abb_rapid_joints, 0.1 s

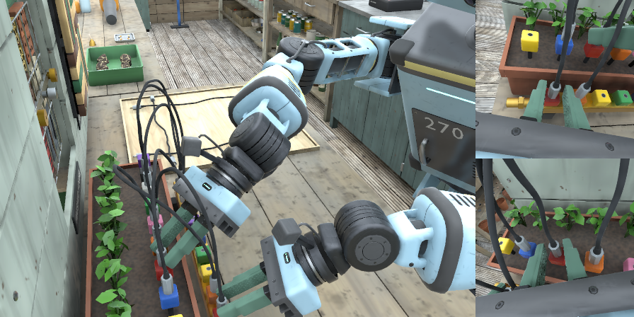R joints 130 6 -106 47 -120 47 61, 834 -94 154, 83 -2 -56, -3 -100 -1, 24. L joints 113 10 -80 53 -111 34 11, 798 -1 106, 70 -49 -52, -58 -82 0, 24. Torso joints 353. Base. Camera 1041 313 577, -55 -66 -52, -77 64 0
T_ROB_R: MoveAbsJ [129.6,6.4,-105.8,47.2,-120.4,47.3,61.5], vmax, fine, tool0;
T_ROB_R: g_MoveTo 24.3;
T_ROB_L: MoveAbsJ [113.4,10.5,-79.8,53.0,-111.0,34.3,11.5], vmax, fine, tool0;
T_ROB_L: g_MoveTo 24.3;
Set_torso [352.7];
Set_base [0.0,0.0,0.0];

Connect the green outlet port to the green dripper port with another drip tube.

T_ROB_R: MoveAbsJ [131.0,8.5,-105.9,52.2,-121.3,49.2,63.8], vmax, fine, tool0;
T_ROB_L: MoveAbsJ [113.7,13.2,-80.1,57.9,-113.3,35.2,15.1], vmax, fine, tool0;
